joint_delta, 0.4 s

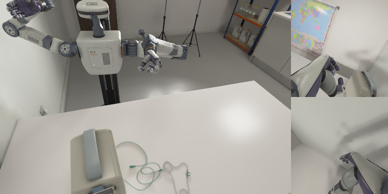R joints 34 113 50 135 -97 80 -21, 293 -265 1414, 87 47 15, 48 -88 0, 96, tips 15 -12 123, 21 106 124, 4 106 125, -13 107 122, -28 104 102. L joints 90 75 -55 131 -131 68 -60, 537 257 1192, 70 -57 -42, -70 -68 -24, 13, tips 17 -26 106, 18 -64 106, 6 -43 73, -10 -40 65, -21 -39 59. Torso joints 581. Camera 1162 168 1628, -72 11 -69, 12 99 3

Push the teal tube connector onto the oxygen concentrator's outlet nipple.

R500501500499500500500500 L501463420461479461331494t501498500i500501501m500500501r500500501l500500500
